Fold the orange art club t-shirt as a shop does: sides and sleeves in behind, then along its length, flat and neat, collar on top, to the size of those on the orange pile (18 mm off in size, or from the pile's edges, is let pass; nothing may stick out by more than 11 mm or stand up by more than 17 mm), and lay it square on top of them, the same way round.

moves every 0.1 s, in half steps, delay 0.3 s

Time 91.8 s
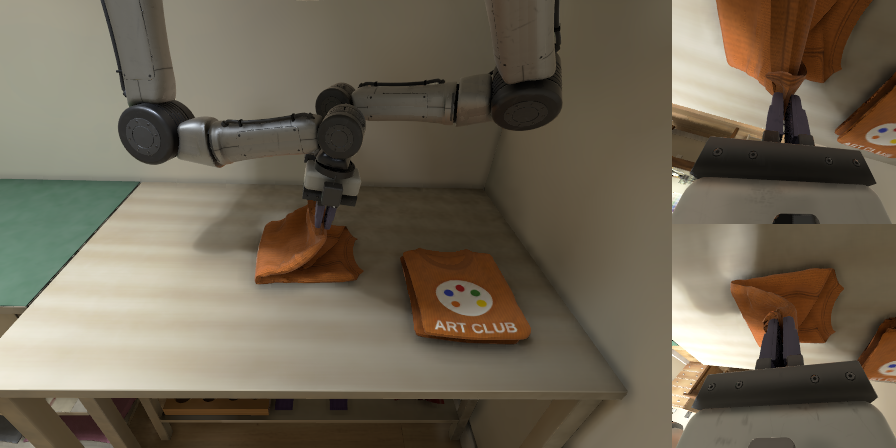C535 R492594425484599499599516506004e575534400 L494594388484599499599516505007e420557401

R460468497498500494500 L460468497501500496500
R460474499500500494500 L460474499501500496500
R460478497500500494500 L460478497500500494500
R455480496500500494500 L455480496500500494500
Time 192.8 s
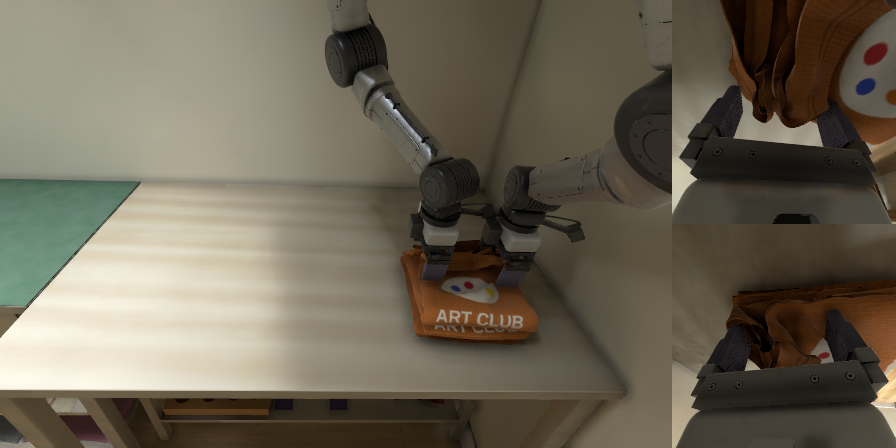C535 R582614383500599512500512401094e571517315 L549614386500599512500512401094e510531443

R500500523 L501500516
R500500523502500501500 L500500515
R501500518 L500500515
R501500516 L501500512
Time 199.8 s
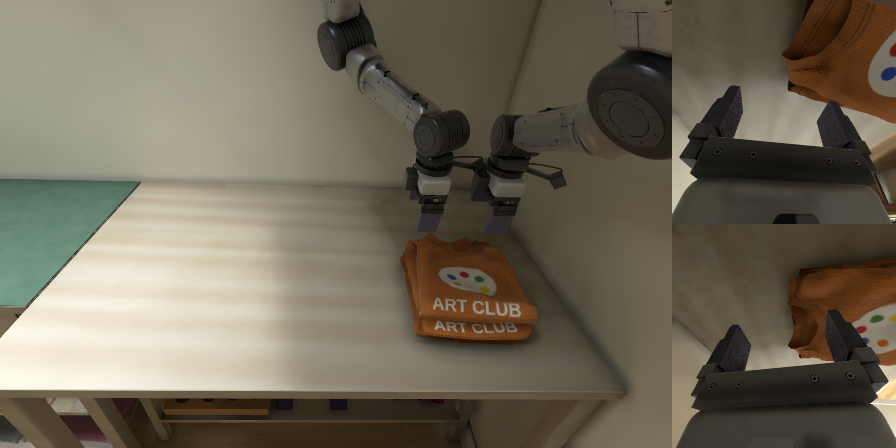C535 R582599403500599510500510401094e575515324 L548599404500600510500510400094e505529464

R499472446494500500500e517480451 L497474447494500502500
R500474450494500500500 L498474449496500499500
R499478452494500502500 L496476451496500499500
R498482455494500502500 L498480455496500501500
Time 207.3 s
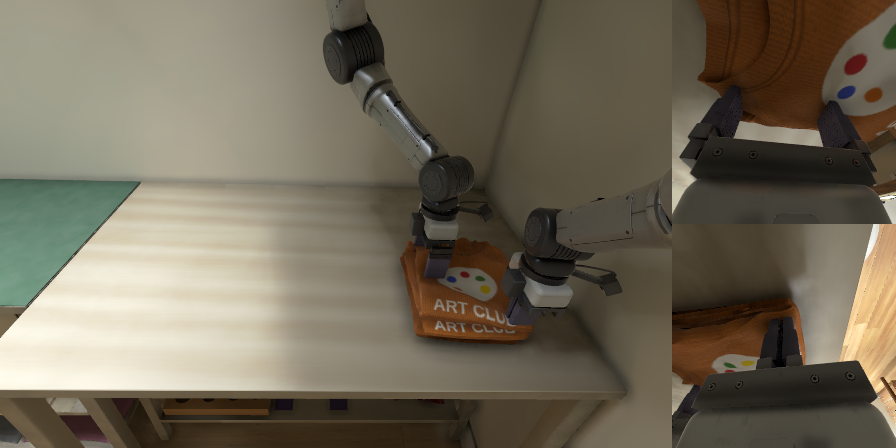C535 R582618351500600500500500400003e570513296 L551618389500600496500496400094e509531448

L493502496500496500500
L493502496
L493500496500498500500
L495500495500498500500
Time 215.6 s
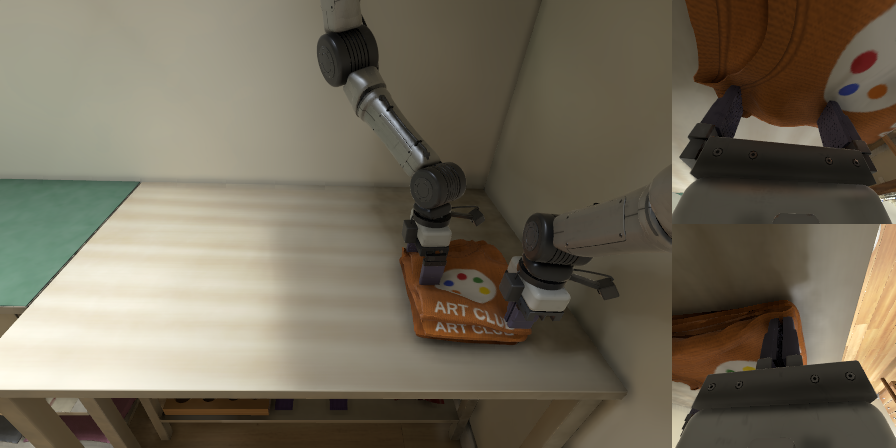C535 R582621351500600500500500400003e570514298 L547620386501600496507496400094e506532446

hold
R498502499
L500502500
R500504500
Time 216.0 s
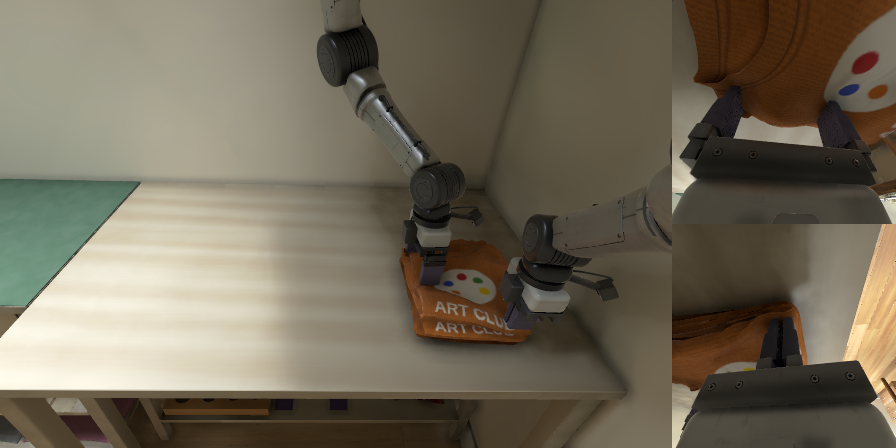C535 R582621351500600500500500400003e569515298 L547620386501600496507495400094e506532445

L500504500
hold
R499502498
R500504500
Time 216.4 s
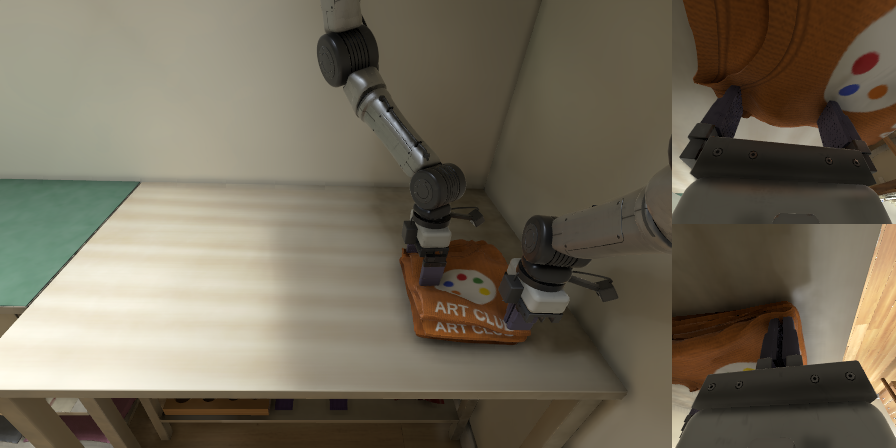C535 R582622351500600500500500400003e569515298 L547620386501600495507495400094e506532445

L498504501
hold
R499504498
hold
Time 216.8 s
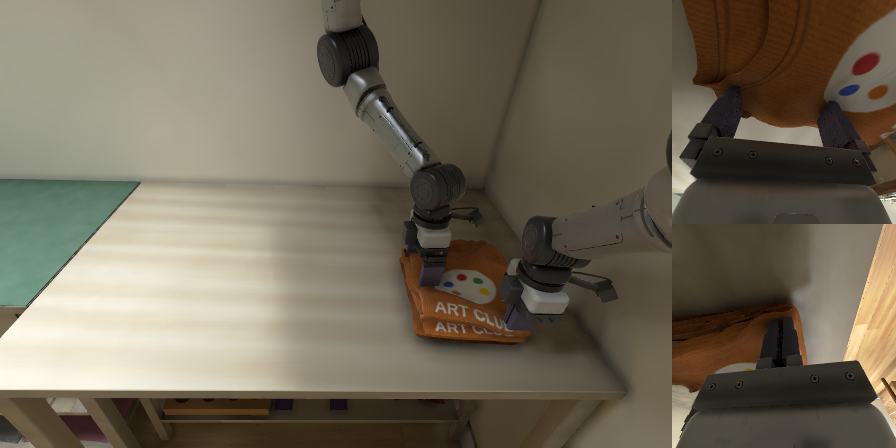C535 R582622351500600500500500400003e569515299 L547620386501600495507495400094e506532445

hold
hold
L498504501
hold
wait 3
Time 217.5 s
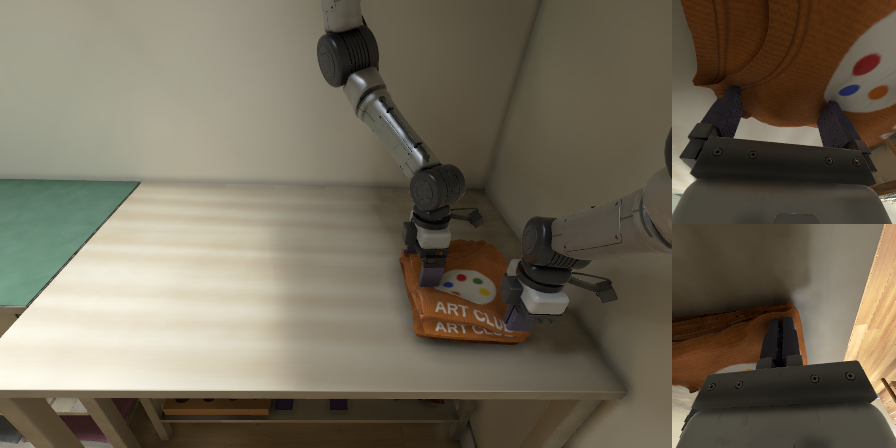C535 R582622351500600500500500400003e569515299 L547621386501600496507495400094e506532445

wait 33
R498496501 L500498500
R498490501 L500492500
R500482500 L498484501
R500474500 L498476501
R500466500 L500472500
R502464499 L502468499
R502466501 L500468500
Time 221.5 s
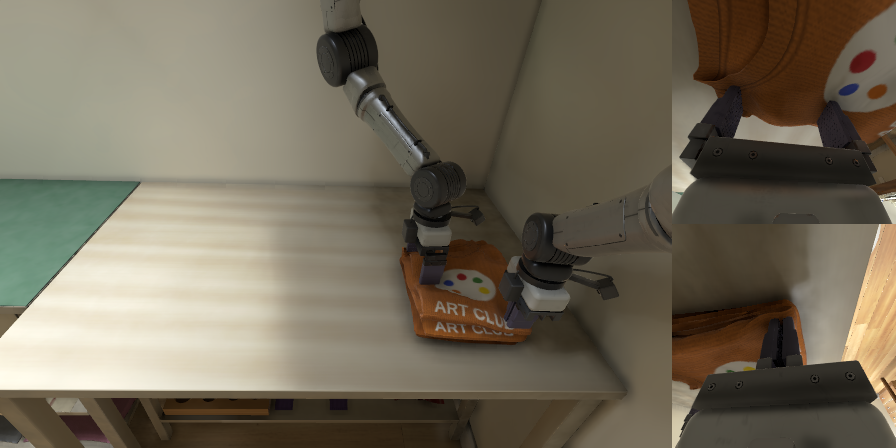C535 R582619351500600500500500400003e570513296 L547618386501600496507496400094e505532447

R501468502500500500514 L500470500
R499470504 L501472496
R500470508500500500527 L501472487
R500468515 L500472479502502501500
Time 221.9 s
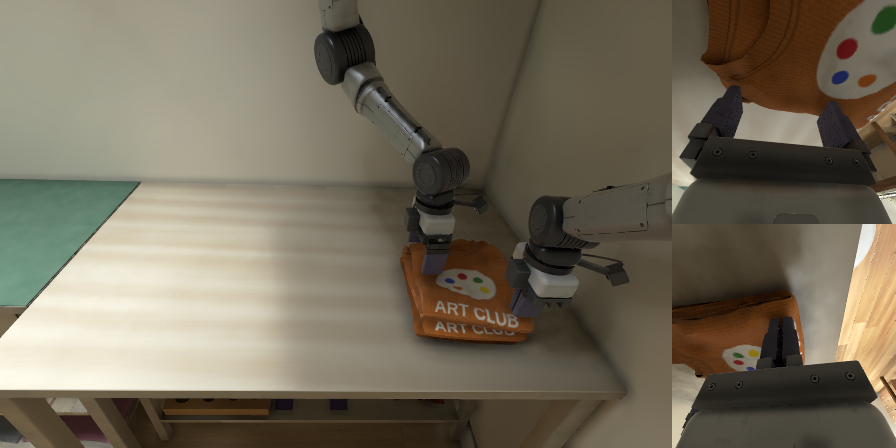C535 R582611351500600500500500400003e572510291 L547611386501600496507496400094e504532450

R500468521500500500539 L499470469
R499468527 L500468463502502499500
R499468532501500502534 L498468457502504499500e514500475
R499468534 L498468455502504501500
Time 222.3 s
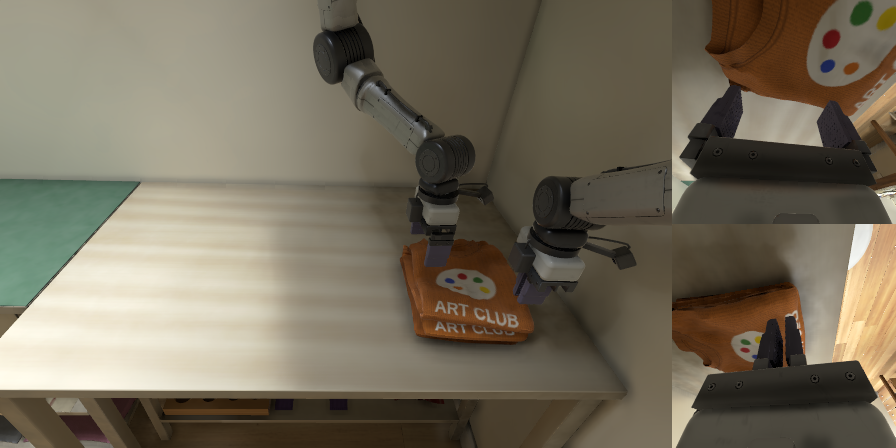C535 R582605353501600499500499400013e573508290 L547605384500600496506496400094e504532449

R501470533500500500529 L501470452502504501500
R499474532 L499472452502504499500
R499474532500500500524 L499474454502504499500
R500478529 L499478461
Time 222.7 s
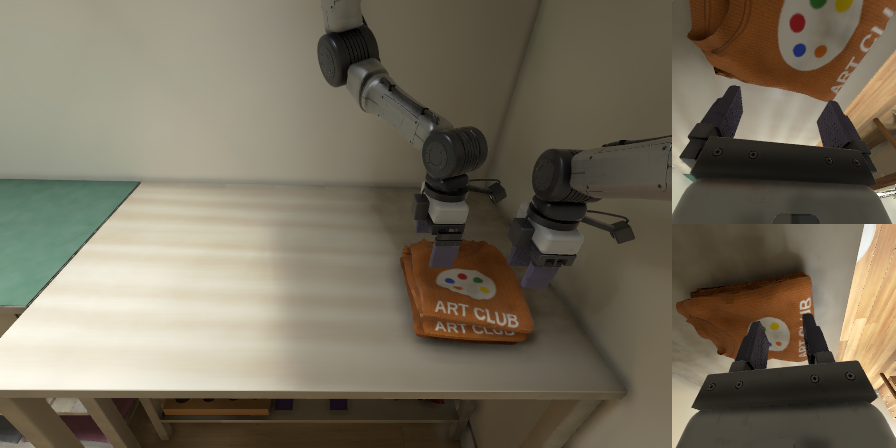C535 R582597361500600500500500400053e576507292 L547597373500600498504498400094e507532442

R500482523502500499519 L499482467502502501500
R499488517 L498488478
R499492511 L500492485502502499500
hold
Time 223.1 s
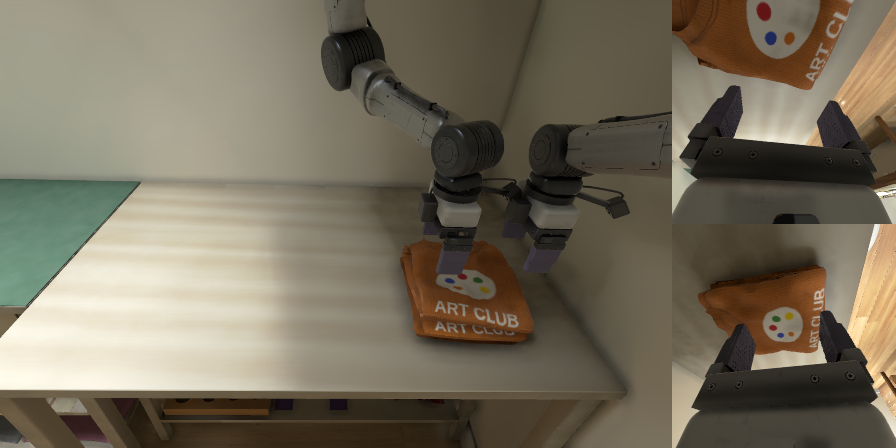C535 R582592367500600500500500400086e578507295 L547592364500600499501499400094e509532434

R501500502 L501500498
L500500500
hold
L500502500
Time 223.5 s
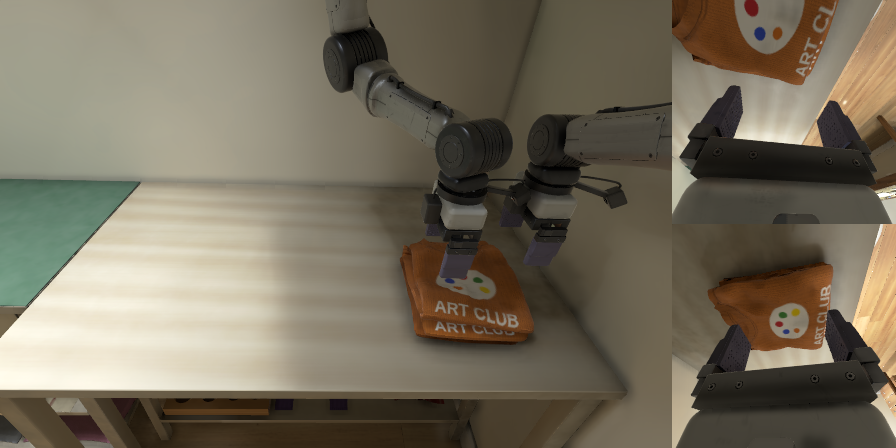C535 R582590369500600500500500400094e578507296 L546591361500600501500501400094e509532432

R500510500e502508501 L500510500e505510503
R500526500e502526501 L500526500e505526503
R500540500e501540502 L500540500e501540502
R500548500e499544502 L498548501e498542501
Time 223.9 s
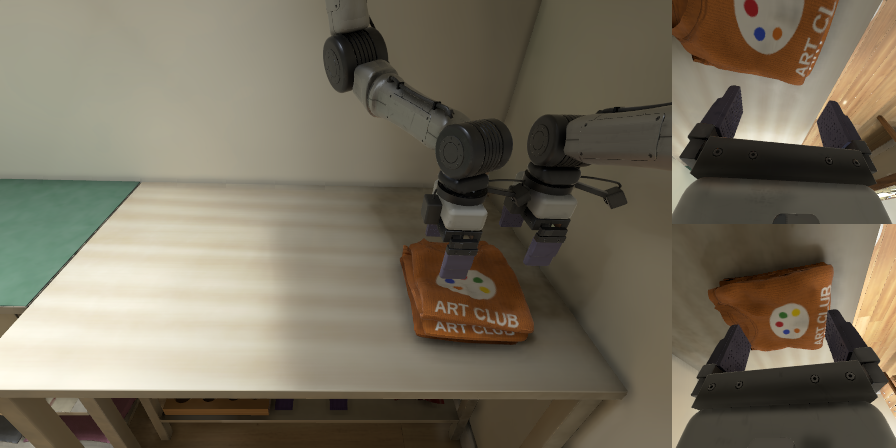C535 R582591369500600501500501400094e578507297 L546592361500600501500501400094e510532433

R500546500e499544502 L500546500e500540500
R500538500e500540500 L500538500e500540500
R500522500e503530497 L500522500e501534502
L500508500
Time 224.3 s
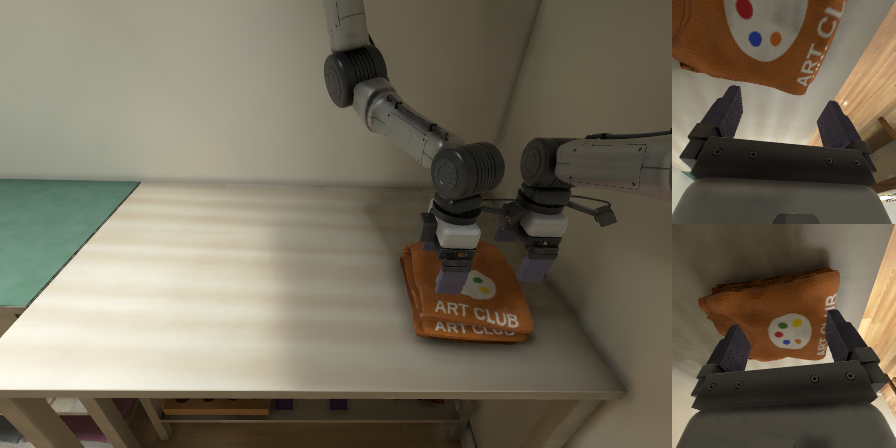C535 R582600369500600500500500400094e578514297 L546600361500600501500501400094e510539433

R500500500
hold
hold
hold
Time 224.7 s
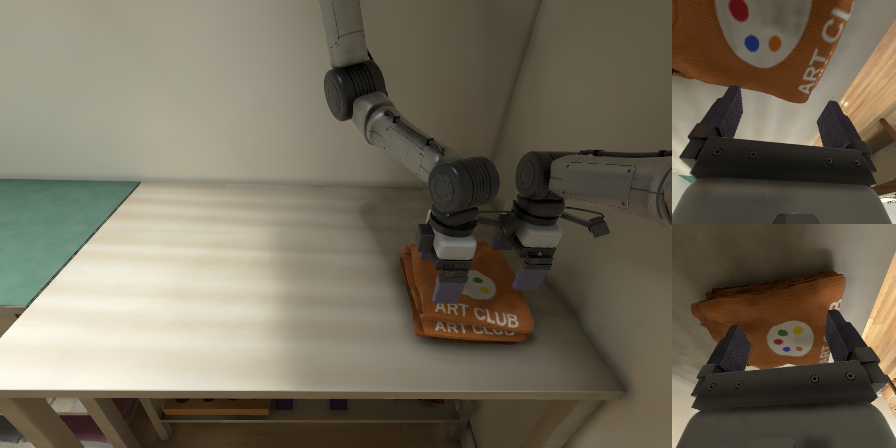C535 R582604369500600501500501400094e579520296 L546604361500600501500501400094e510546433

R500502500500500500489 L501500498500500500489
R501502502500500500477 L501502498500500500477
L501504496
R503502503498500501466 L500504494498500501465
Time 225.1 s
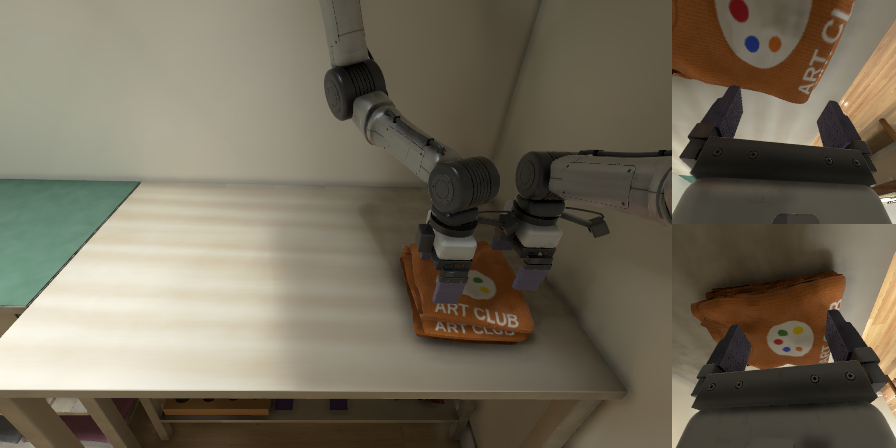C535 R582604369500600500500500400094e579520296 L546604361500600501500501400094e510545433

R503504503 L501506489
R501504504500500500472 L502508491500500500469
R501504502 L502508491
R503506503500500500479 L502510491500500500475
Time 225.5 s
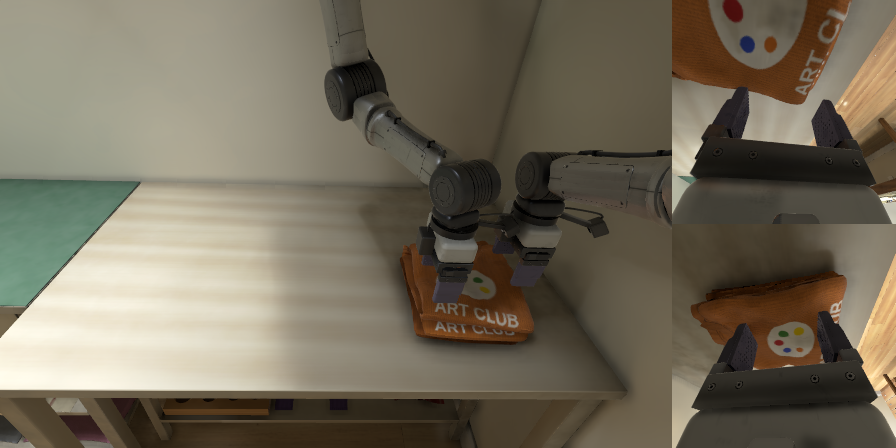C535 R582605370500600500500500400067e579521298 L547605359500600500500500400070e510545431

R503506503 L502510491
R501506502 L500508492
L500506494e524494505
R501502502 Le549488519
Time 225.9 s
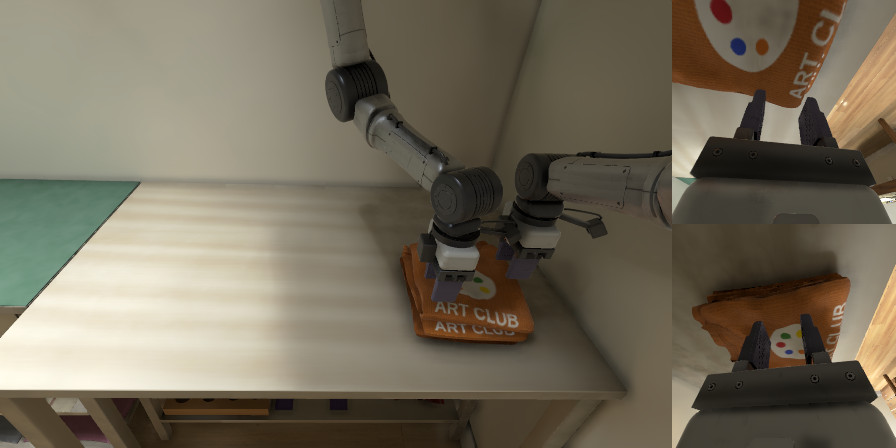C535 R583606371500600500500500400037e579521298 L547607358500600500500500400039e510545429

Le557484523
Le555482520
Le556478515
R500502500500500500489 L500502500500500500489e546480510
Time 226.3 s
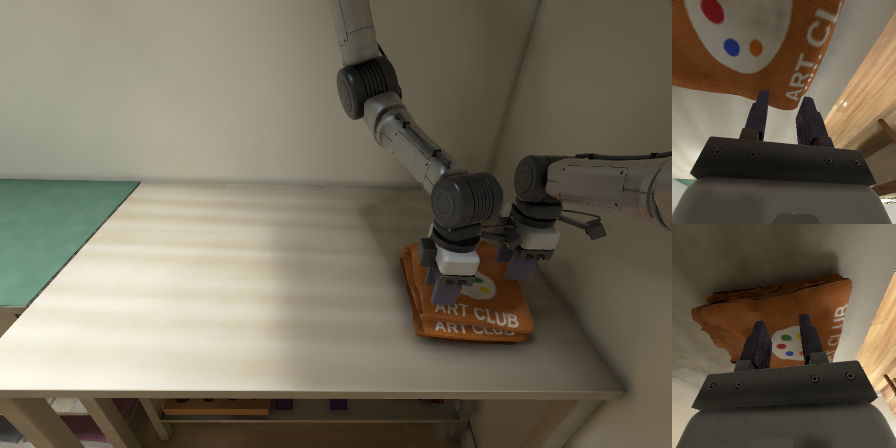C535 R583606371500600500500500400037e579521299 L547608357500600500500500400036e519543431

R500504500 L500506500e523490502
R498508501 L499512498
R498514501 L499516498
R500518500 L500518500
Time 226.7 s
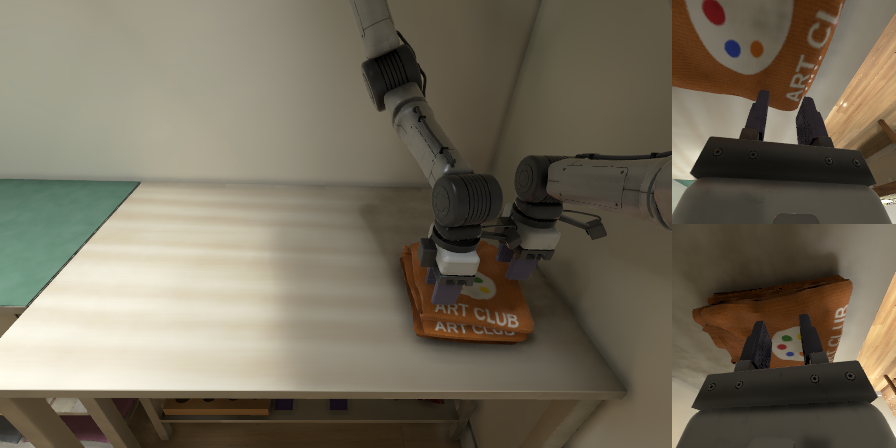C535 R583607371500600500500500400037e579521299 L547609357500600500500500400036e527540433

R500524500 L500522500
R500528500 L500526500
R500532500 L500528500
R500532500 L500528500
